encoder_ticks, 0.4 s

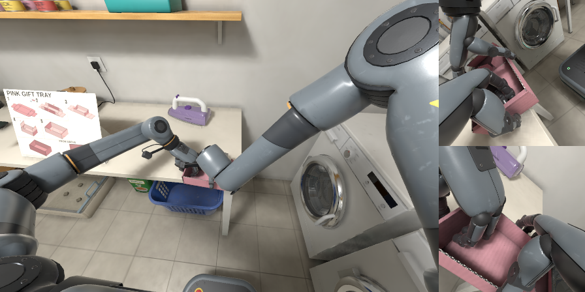R joints 123 23 -127 118 57 -50 138, 495 70 36, 0 1 -100, 100 -4 0, 96, tips 16 -22 117, 30 115 117, 6 117 117, -19 114 117. L joints 40 66 -47 92 -74 70 108, 490 179 25, 1 7 -100, 8 99 7, 18, tips 17 -32 122, 25 -66 123, 6 -66 123, -14 -67 120. Torso joints 578. Base. Camera 132 9 537, 71 8 -70, 11 -99 0
3450,2308,603,3387,2702,1484,3617,96,16,-22,117,30,115,117,6,117,117,-19,114,117,2498,2802,1508,3099,1206,2843,3276,18,17,-32,122,25,-66,123,6,-66,123,-14,-67,120,578,0,0,2048

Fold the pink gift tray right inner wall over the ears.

3448,2306,603,3386,2702,1484,3617,96,16,-20,118,30,114,118,6,116,118,-19,113,117,2473,2795,1523,3067,1252,2858,3197,0,19,-50,117,24,-52,120,6,-57,122,-14,-64,120,579,0,0,2048
